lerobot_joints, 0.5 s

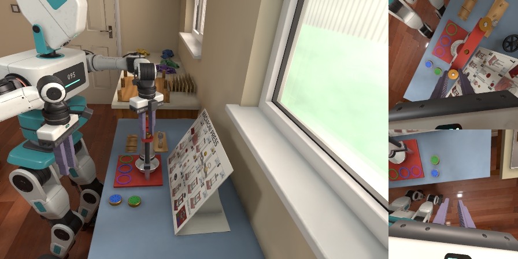R joints 106 79 -84 122 -76 106 41, 340 -350 267, 0 0 -100, 8 -100 0, 29. L joints 98 -5 -82 59 -87 101 -146, 497 -64 258, 0 0 -100, 51 86 0, 31. Torso joints 373. Base. Camera 798 -891 786, -11 86 -49, 98 18 9
{"right_j1.pos": 105.5, "right_j2.pos": 79.0, "right_j3.pos": -84.5, "right_j4.pos": 122.4, "right_j5.pos": -75.9, "right_j6.pos": 105.8, "right_j7.pos": 40.7, "right_grip.pos": 22, "left_j1.pos": 97.7, "left_j2.pos": -5.1, "left_j3.pos": -81.6, "left_j4.pos": 58.7, "left_j5.pos": -87.2, "left_j6.pos": 100.6, "left_j7.pos": -146.3, "left_grip.pos": 25, "t1.pos": 372.7, "forward.pos": 0.0, "left.pos": 0.0, "turn_left.pos": 0.0}

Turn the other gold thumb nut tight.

{"right_j1.pos": 105.5, "right_j2.pos": 79.0, "right_j3.pos": -84.5, "right_j4.pos": 122.4, "right_j5.pos": -75.9, "right_j6.pos": 105.8, "right_j7.pos": 40.7, "right_grip.pos": 22, "left_j1.pos": 97.7, "left_j2.pos": -5.2, "left_j3.pos": -81.6, "left_j4.pos": 58.7, "left_j5.pos": -87.3, "left_j6.pos": 100.7, "left_j7.pos": -160.2, "left_grip.pos": 18, "t1.pos": 372.7, "forward.pos": -0.2, "left.pos": 0.1, "turn_left.pos": 0.0}
